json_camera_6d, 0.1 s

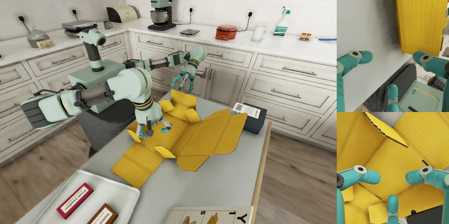R -46 71 595, 20 64 74, -92 -14 37, 41, tips 0 -28 133, 25 14 132, -24 14 132. L 65 -124 858, -46 89 -5, -2 -7 -100, 70, tips 0 43 145, 37 -22 146, -38 -22 145. Base. Camera 555, -1 -76 -64
{"right": {"position": [-0.046, 0.071, 0.595], "rotation": [-0.343, 0.754, -0.560, -0.917, -0.142, 0.372], "gripper": 0.041, "thumb": [0.000, -0.028, 0.133], "index": [0.025, 0.014, 0.132], "middle": [-0.024, 0.014, 0.132]}, "left": {"position": [0.065, -0.124, 0.858], "rotation": [0.887, 0.459, -0.050, -0.023, -0.066, -0.998], "gripper": 0.070, "thumb": [0.000, 0.043, 0.145], "index": [0.037, -0.022, 0.146], "middle": [-0.038, -0.022, 0.145]}, "base": [0.000, 0.000, 0.000]}

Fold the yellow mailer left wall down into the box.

{"right": {"position": [-0.048, 0.084, 0.581], "rotation": [-0.525, 0.687, -0.502, -0.828, -0.277, 0.488], "gripper": 0.041, "thumb": [0.000, -0.028, 0.133], "index": [0.025, 0.014, 0.132], "middle": [-0.024, 0.014, 0.133]}, "left": {"position": [0.065, -0.124, 0.858], "rotation": [0.887, 0.458, -0.050, -0.023, -0.066, -0.998], "gripper": 0.070, "thumb": [0.000, 0.043, 0.146], "index": [0.038, -0.022, 0.145], "middle": [-0.038, -0.022, 0.145]}, "base": [0.000, 0.000, 0.000]}
